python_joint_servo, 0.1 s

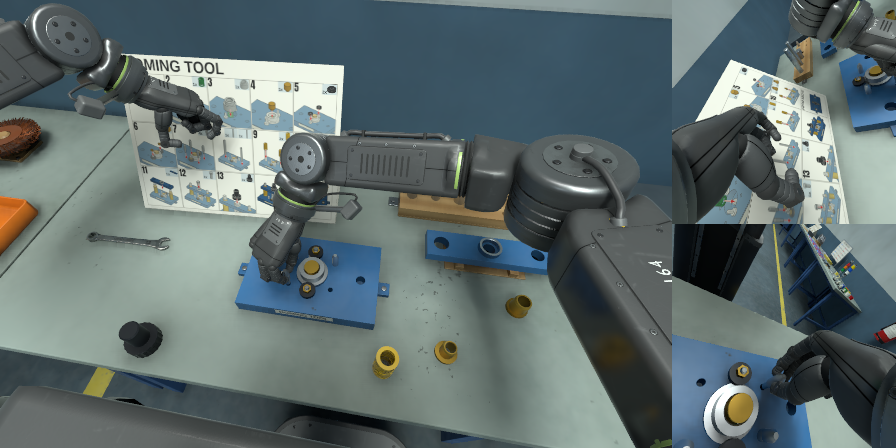R joints 84 -1 -100 79 123 -69 -80, 361 139 72, 0 1 -100, -87 49 0, 5, tips 12 30 105, 20 48 105, 6 46 105, -8 35 49, -18 34 44. L joints 99 72 -96 94 116 -62 -41, 516 321 191, 0 0 -100, -53 84 0, 26, tips 13 -13 91, 13 -66 92, 6 -37 63, -9 -34 56, -18 -33 50. Torso joints 715. Base. Head 9 53. Camera 127 15 546, 59 10 -80, 16 -99 0
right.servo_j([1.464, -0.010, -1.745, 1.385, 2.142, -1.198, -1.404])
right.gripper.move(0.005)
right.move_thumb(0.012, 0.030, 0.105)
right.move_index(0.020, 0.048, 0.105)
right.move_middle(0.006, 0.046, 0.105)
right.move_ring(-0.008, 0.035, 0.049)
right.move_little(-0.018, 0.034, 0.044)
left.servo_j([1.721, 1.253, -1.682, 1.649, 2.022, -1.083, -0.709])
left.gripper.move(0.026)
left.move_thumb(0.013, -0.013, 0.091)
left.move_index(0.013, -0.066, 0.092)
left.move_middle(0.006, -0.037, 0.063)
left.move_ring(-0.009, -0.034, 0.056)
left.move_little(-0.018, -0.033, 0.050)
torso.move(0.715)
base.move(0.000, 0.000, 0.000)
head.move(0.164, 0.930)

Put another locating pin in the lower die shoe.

right.servo_j([1.456, -0.014, -1.748, 1.378, 2.138, -1.195, -1.409])
right.gripper.move(0.000)
right.move_thumb(0.013, 0.037, 0.102)
right.move_index(0.019, 0.044, 0.104)
right.move_middle(0.005, 0.043, 0.104)
right.move_little(-0.018, 0.034, 0.045)
left.move_index(0.013, -0.065, 0.092)
left.move_middle(0.006, -0.037, 0.062)
left.move_ring(-0.009, -0.034, 0.055)
left.move_little(-0.018, -0.033, 0.049)
